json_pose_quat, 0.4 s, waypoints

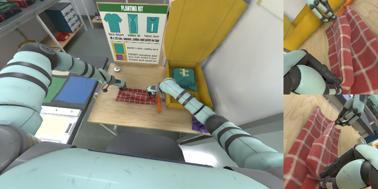R 472 -6 825, 6 2 -100, 34 94 4, 0, tips 13 34 105, 19 43 106, 3 43 105. L 497 207 825, 6 -1 -100, -34 94 -3, 0, tips 12 -32 105, 18 -42 106, 4 -41 105. Base. Head 7 55. Camera 90 9 1441, 52 7 -85, 12 -99 -1
{"right": {"position": [0.472, -0.006, 0.825], "rotation": [0.030, 0.175, 0.984, 0.016], "gripper": 0.000, "thumb": [0.013, 0.034, 0.105], "index": [0.019, 0.043, 0.106], "middle": [0.003, 0.043, 0.105]}, "left": {"position": [0.497, 0.207, 0.825], "rotation": [0.029, -0.171, 0.985, -0.011], "gripper": 0.000, "thumb": [0.012, -0.032, 0.105], "index": [0.018, -0.042, 0.106], "middle": [0.004, -0.041, 0.105]}, "base": [0.000, 0.000, 0.000], "head": [0.116, 0.968]}

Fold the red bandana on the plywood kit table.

{"right": {"position": [0.445, -0.006, 0.836], "rotation": [0.027, 0.177, 0.984, 0.015], "thumb": [0.014, 0.046, 0.100], "index": [0.017, 0.034, 0.102], "middle": [0.003, 0.040, 0.104]}, "left": {"position": [0.474, 0.209, 0.839], "rotation": [0.026, -0.174, 0.984, -0.011], "thumb": [0.014, -0.044, 0.101], "index": [0.017, -0.033, 0.102], "middle": [0.004, -0.037, 0.103]}}
